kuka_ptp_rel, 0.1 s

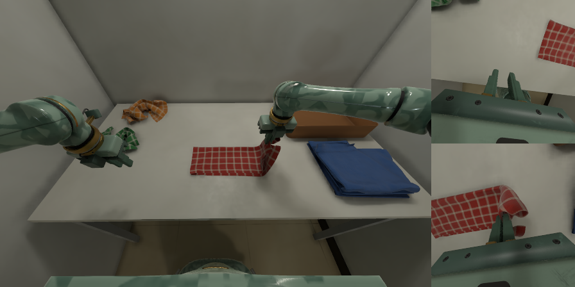R joints 100 40 -104 95 111 -89 82, 533 -209 135, 11 -2 -99, 2 -100 2, 3. L joints 90 74 -84 133 108 -96 89, 397 281 183, 20 -9 -98, -2 -100 8, 22. Torso joints 321. Base. Head 0 49. Camera 151 0 554, 66 0 -75, 0 -100 0

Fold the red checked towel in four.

R: PTP_REL {A1 1.48, A2 -1.94, A3 -0.25, A4 -0.04, A5 1.34, A6 -1.60, A7 2.30}
R: GRIP(1.8)
